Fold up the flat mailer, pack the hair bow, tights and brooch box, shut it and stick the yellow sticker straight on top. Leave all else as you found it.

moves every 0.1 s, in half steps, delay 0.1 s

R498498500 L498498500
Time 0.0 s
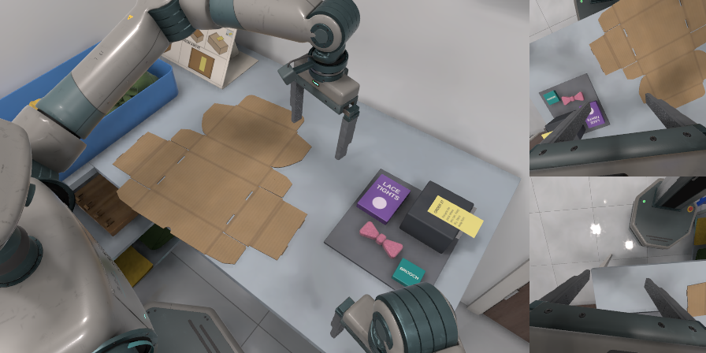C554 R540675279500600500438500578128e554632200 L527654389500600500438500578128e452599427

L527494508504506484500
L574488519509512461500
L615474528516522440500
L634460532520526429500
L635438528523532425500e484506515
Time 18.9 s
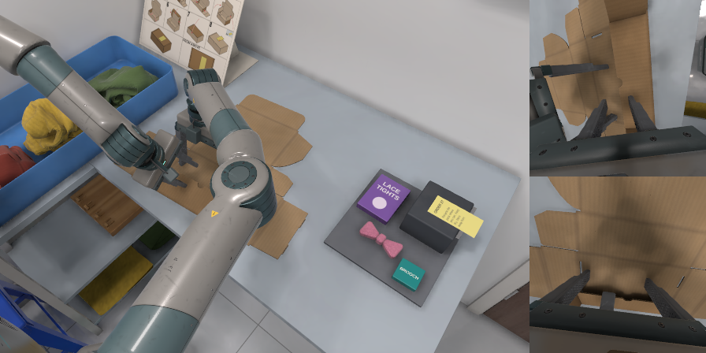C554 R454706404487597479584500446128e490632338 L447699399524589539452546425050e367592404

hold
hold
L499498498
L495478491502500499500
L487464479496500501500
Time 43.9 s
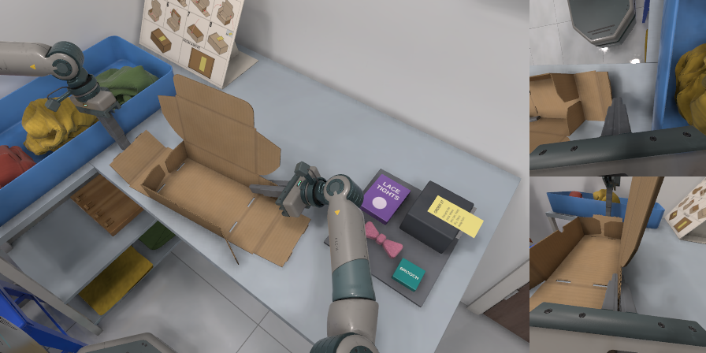C554 R489704391424549543551504586003e532674278 L402696420527595484418531549000e304615409

L550462470482500470500
L537470476486500478500
hold
L508494493498500494500
L503498497
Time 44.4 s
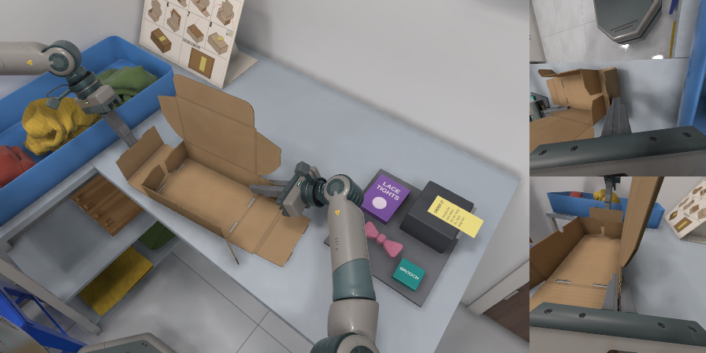C554 R489704391424549543551504586003e532674278 L411690415542587474425550544000e302618408

hold
L503500497499500498540
L510502494494500490540
L521502487489500481540
L540498476485500473531
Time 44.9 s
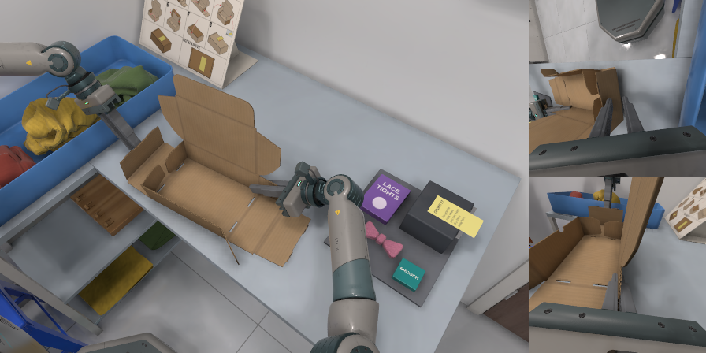C554 R489704391424549543551504586003e532674278 L412689414544586473427552544039e301619408

L558492466484500472500e508536506
L570492458483500475500e522526510
L571494457489500481500
L562498462498500494500
L552500466504500507500
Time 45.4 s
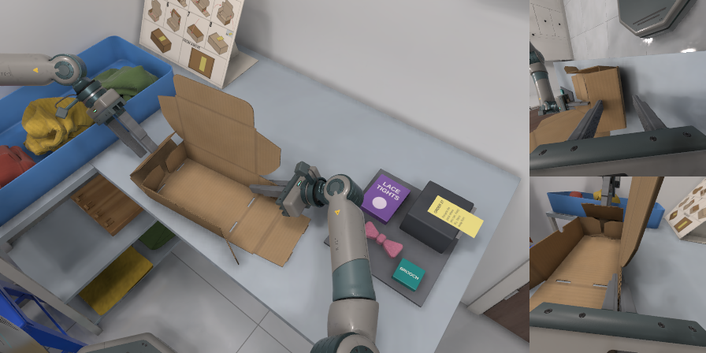C554 R489704391424549543551504586003e532674278 L423688408559573465438569537070e302625409

L548504470510500518500
L542508472511500519500
L530508480509500513500
hold
hold
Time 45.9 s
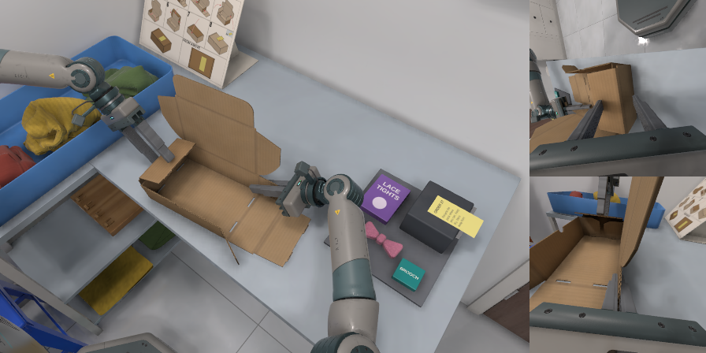C554 R489704391424549542551504586003e532674278 L433689402553579469432561541070e314620412

hold
L499504493513494510470
L501508486526490518500
L503506485530488519500e546422495
L502504487527490516500e546432495
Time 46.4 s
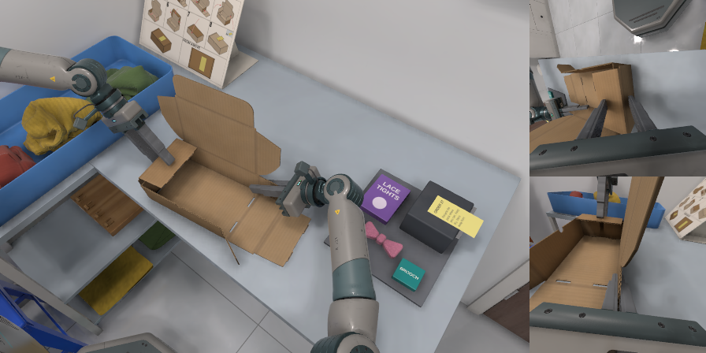C554 R489704391424549542550504586003e532674278 L433690401550583475428556542041e317616412

L499504493523492514500
L498506494522494513500
L499508496522494513500
L499508496523496512500
L499508496523496512500
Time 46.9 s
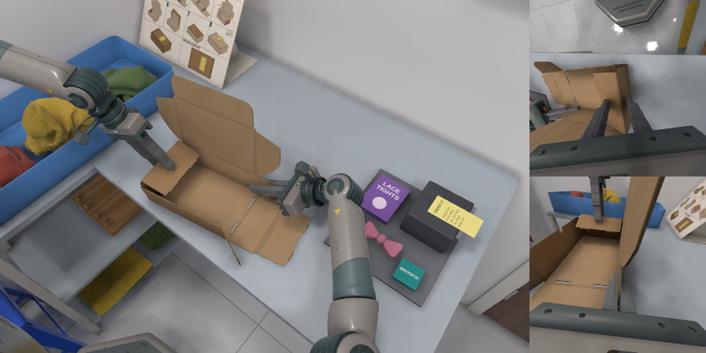C554 R489704391424550542550504586003e531674278 L433691399542591494421540546040e325603411

L499508496523496512500
L496514493530494514500
L496520493539494514500
L497524490544494512500
L495526491546494511500
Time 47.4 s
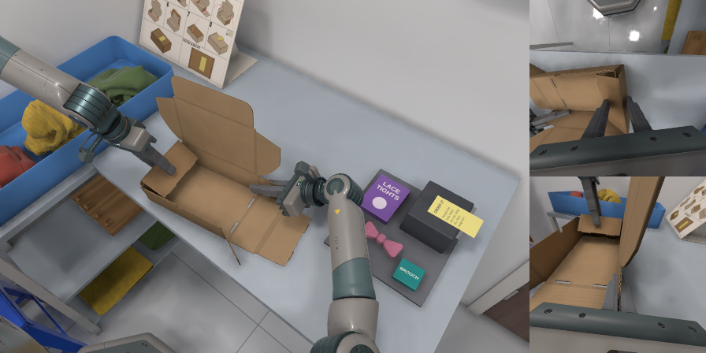C554 R489704391424550542550504586003e531674278 L433693398534593514416523549040e336596410

L495528491545496509500e606494488
L495528494543498510500
L484524500539500511500
L472518508535500510500e557524499
L474512509e527524503
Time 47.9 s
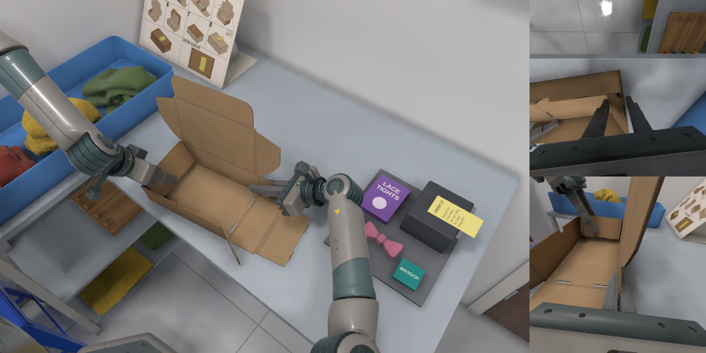C554 R489704391424550542550504586003e532674279 L432699397527586544414501551040e356594407

L480508507e505520506
L489504502503500503500
hold
hold
hold
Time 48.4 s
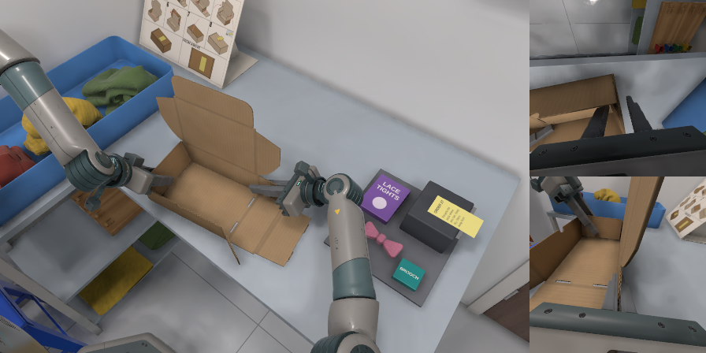C554 R489704391424550542550504586003e532674279 L429700398525581553414494550041e359597408

hold
hold
hold
hold
hold
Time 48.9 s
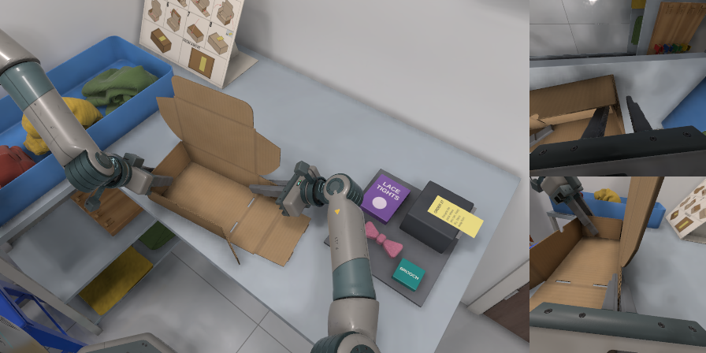C554 R489704391424550542550504586003e532674279 L429700398525581553414494550041e359597408

L496500501500500503460
hold
hold
hold
L497502500500498503500
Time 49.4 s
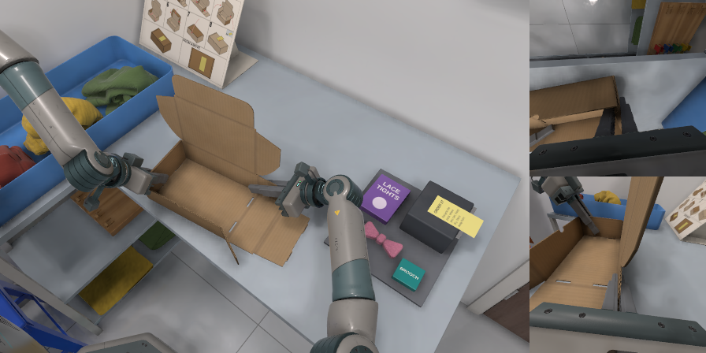C554 R488704391423548542550504586003e531675278 L429700398526581552414495551010e358597408

L496502501497498500500
L496502501497498497500
L496502501496500495500
L497500500496500495500
hold
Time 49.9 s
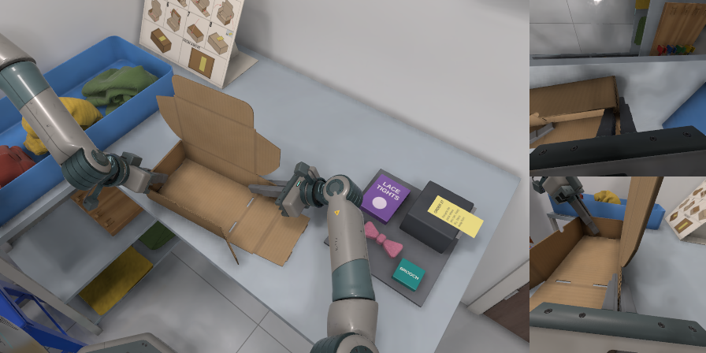C554 R488704391424549542550504586003e531675278 L429700398528582551414498550009e356599409

hold
hold
R500518497497502497522 L499500498
R502514496 L499504498
R509492492
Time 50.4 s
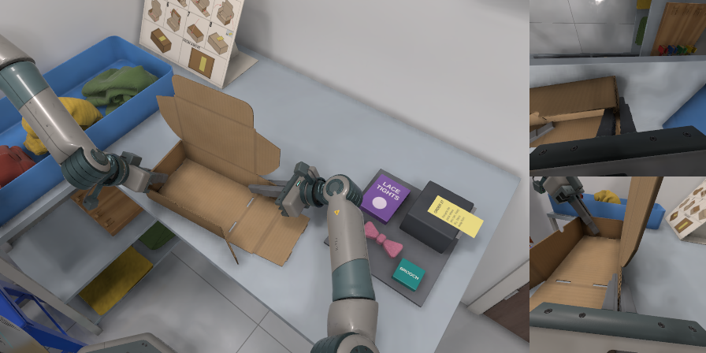C554 R488704391424549542550504586003e531674278 L429701398528582550414499550008e355599409

R516464481496498493500
R542438469496498483500
R566424457493498474500
R579436451487500466500
R577452452483500462500
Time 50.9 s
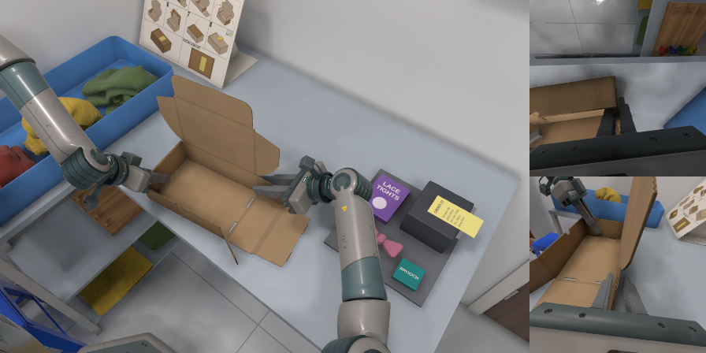C554 R495696387428556541550502586025e535667275 L429701398529582550414500550008e354600409

R573466456479500460500
R565474460479500463500
R545482472485500473500
R524490485
hold
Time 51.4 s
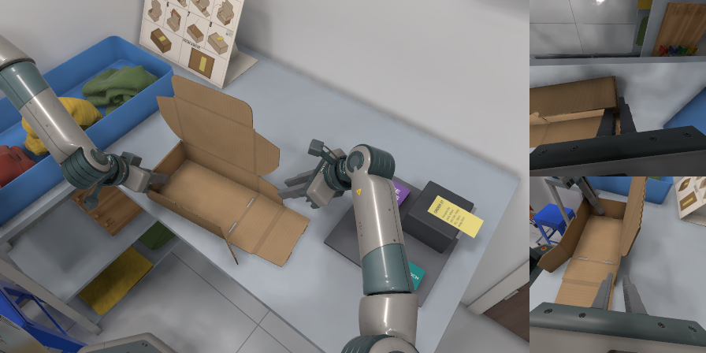C554 R510689378445577533551500586025e540652273 L429701398529582550414500550008e354600409

hold
R497498500
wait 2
R494498500
L496498498
R494498500
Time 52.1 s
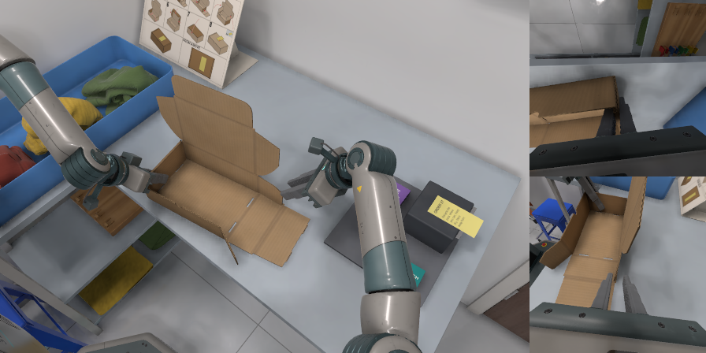C554 R511688378447579532551500586025e541651273 L429701398529582550414500550008e355600409

R496498501
hold
hold
R499498498
R510510505493498495475
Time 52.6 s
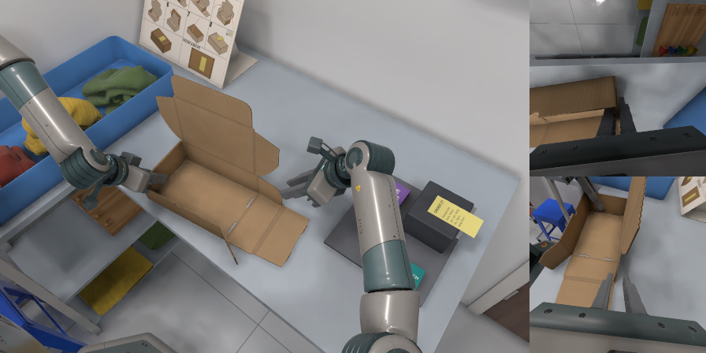C554 R510688378447579532551500586025e540651273 L429701398529582550414500550008e354600409

R531530518484494490500
R537550534474492482500
R528562547466490476500
R496560551467492473500
R462552551471494472500
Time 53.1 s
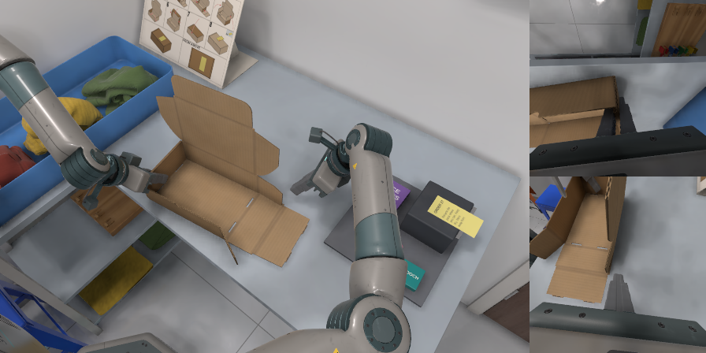C554 R516697384453587517547508588000e536649286 L429701398529582550414500550008e354600409

R445536529482496479500
R448518495493498492500
R461506457510502502500e530518443
R465498435525508508500
R458494430534512503500
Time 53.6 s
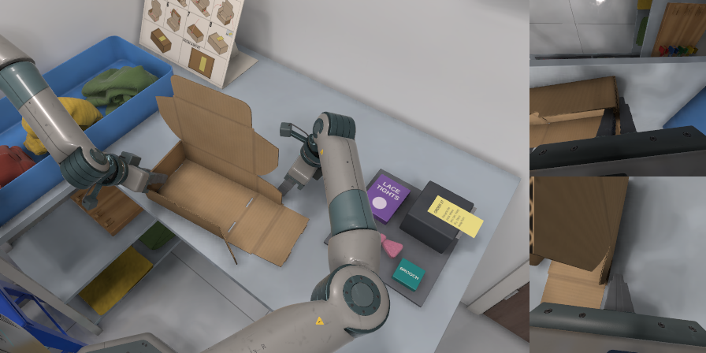C554 R507703385461591509546511588000e531648296 L428701398529582550414500551008e354600409

R444494435533514495500
R427494449529514491500
R414496468525514489500
R411496489525514489500
R414496511522512489500
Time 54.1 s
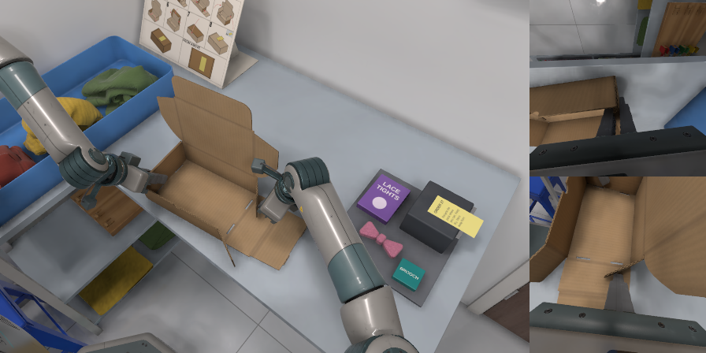C554 R494703375468589533555489583000e540653272 L428701398529582549414500552008e353600410

R424496528519510492500
R434498543512506495500
R451498553
R463498558
R479498558
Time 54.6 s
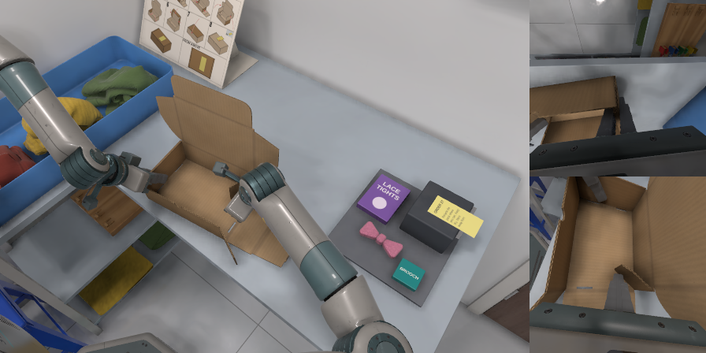C554 R480703382475586544559477578000e538656277 L429701398529582550414500550008e354600410

R490500553
R497498542
hold
hold
hold
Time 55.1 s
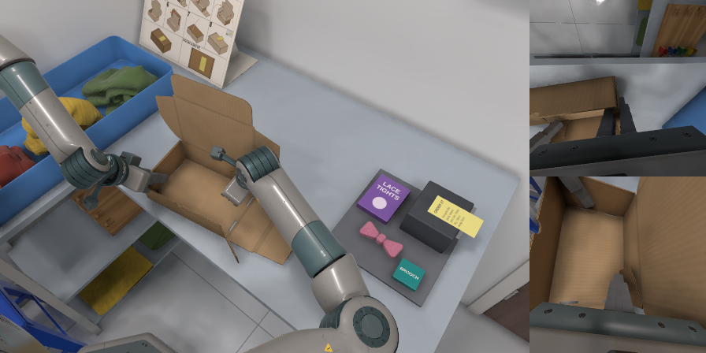C554 R478703391475586544559478578000e534656287 L429701398528582550413500549008e355600409

R503498479502500499500
R509496442
R523496414498500501500e531492426
R545496408495496504500e533486416
R561498427490494506500
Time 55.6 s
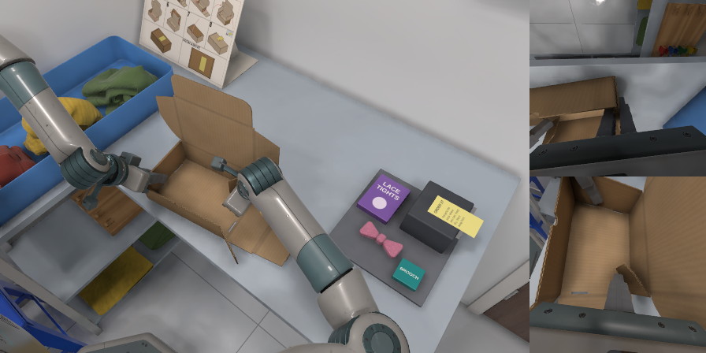C554 R481702382475586544559477578000e537656280 L428701398529582550414500550008e354600409

R566500451485492507500
R553500473485492507500
hold
hold
hold
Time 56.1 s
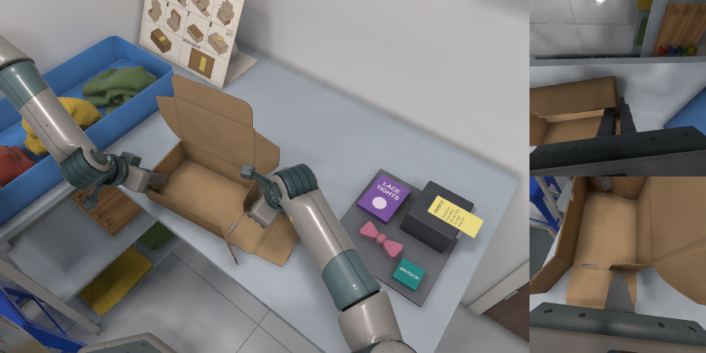C554 R491703374469588536556486582000e541653270 L429701398529582550414500551008e354600409

hold
R499498498
hold
R500498497
hold
R502498499
hold
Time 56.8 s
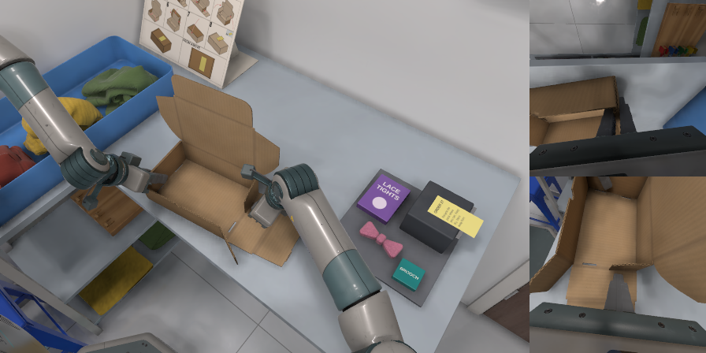C554 R492703374469588536556486582000e541653270 L429701398529582550414500550008e354600409

hold
hold
R511496454494498500500
R525492410489496496500
R538490372486496496500
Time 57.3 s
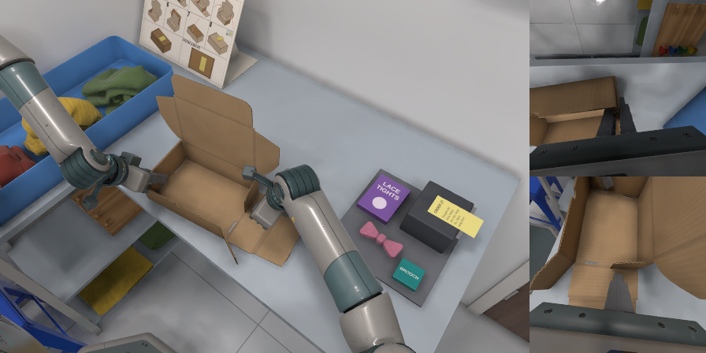C554 R493703371469589534555488582000e541653269 L429701398529582550414500551008e354600409

R537490362485496495500
R517492361488496495500
R490494363489496494500
R462498367
R443500372495498497500e501484415
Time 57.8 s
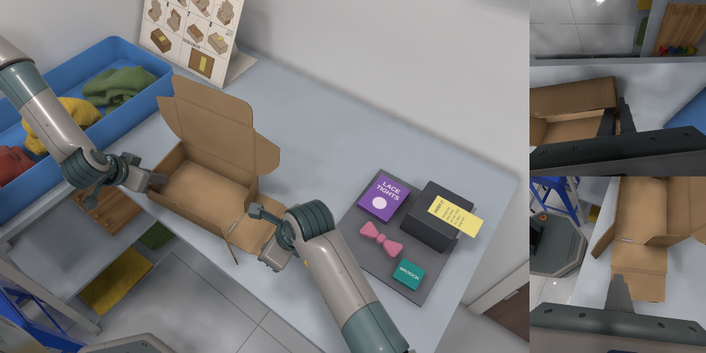C554 R497701342472592526553492585000e545648247 L429701398529582550414500550008e354600409

R426502390495500497500e500486439
R414502416
R403502476
R400506534
R402506574
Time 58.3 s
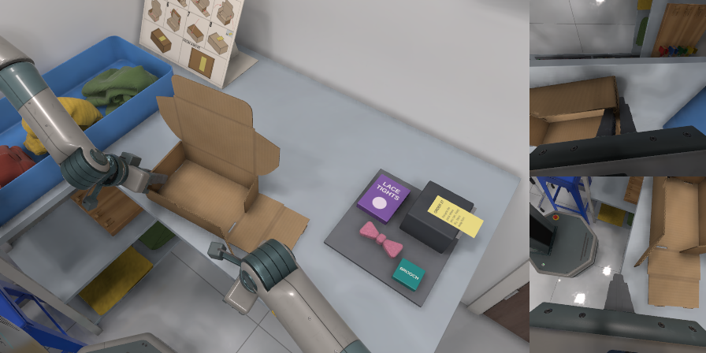C554 R481702325474594524553493585000e545646237 L429701398529582550414500550008e354600409

R419504580
R470500563e490508583
R525498544
R567496532503500503500 L499498496
R578494533507500508500
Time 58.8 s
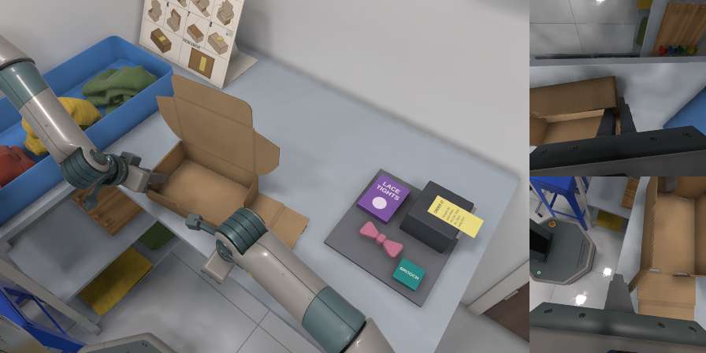C554 R473703339474594523553494585000e544651259 L429701398529582550414500550008e354600410

R573494545507498515500
R562496560509498519500
R541496575504498517500
R522496584499498511500
R495494586497498505500
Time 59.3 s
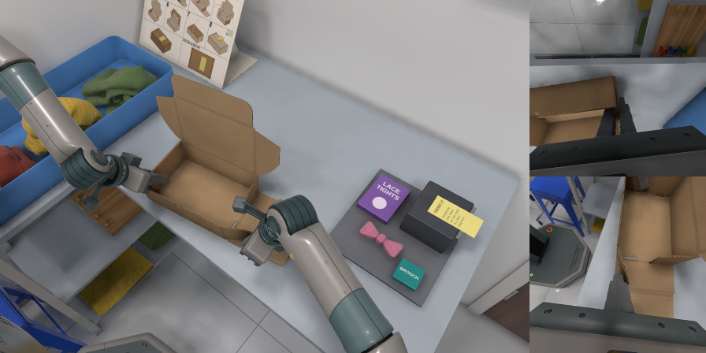C554 R487702351463589526552497585000e544651254 L429701398528582550413500550008e355600409

R475496585495496504500
R453498572493496504500
R442500558488494505500
R430502539487492506500e472502587
R427502523485490507500
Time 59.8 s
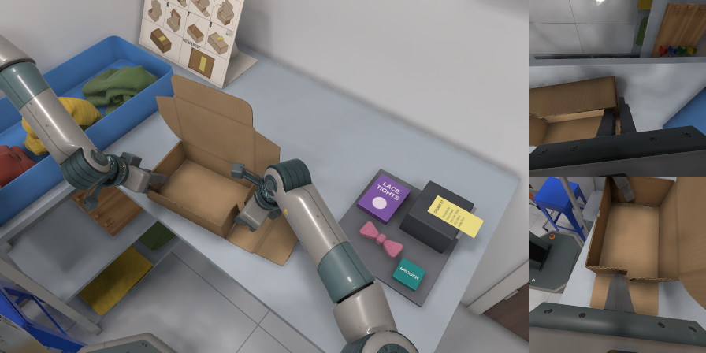C554 R480702367458589519549504587000e540653274 L429701398529582550414500550008e355600409

R429504506488492508500
R434504494490494506500
R445504482
R455502478497498503500
R470500484
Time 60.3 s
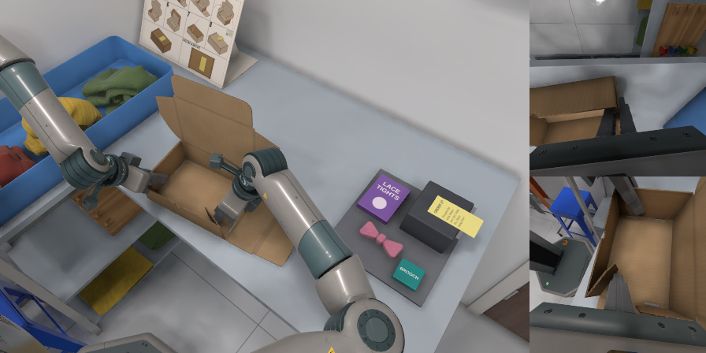C554 R466703367454588509544513589000e536654285 L429701398529582550414500551008e355600409

hold
hold
R504498499
R533496511503502497500
R567492519507504496500
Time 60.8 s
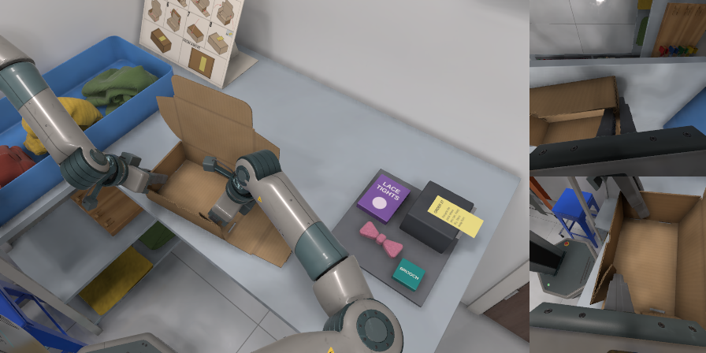C554 R464703366453588509543514589000e535655285 L429701398529582550414500551008e354600409

R591490511515508493500
R597490490518512490500
R582492469518510490500
R561494461513508491500
R535496470
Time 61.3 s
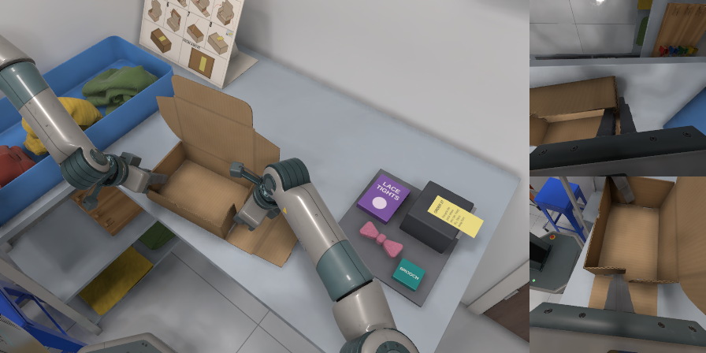C554 R482702365459589521549502587000e540653274 L429701398529582550414500550008e354600409

R515498484503502497500
hold
hold
hold
hold
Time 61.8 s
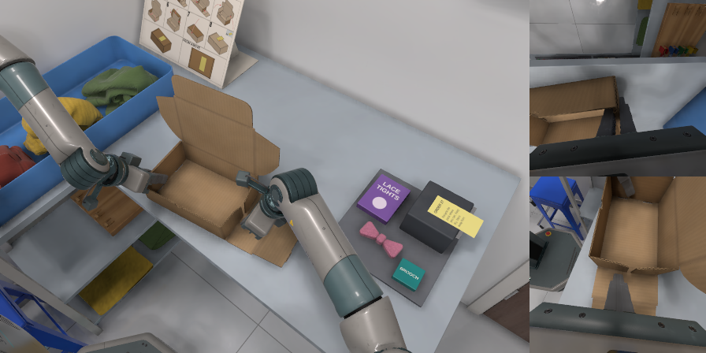C554 R485702362461589523550499586000e542653268 L429701398529582550414500551008e354600409

R497456497501480486500
R498412494502460475500
R495376497503442463500e492410573
R487374500503436461500e484406582
R467396523508432464500e473418594
R447424548514428470500
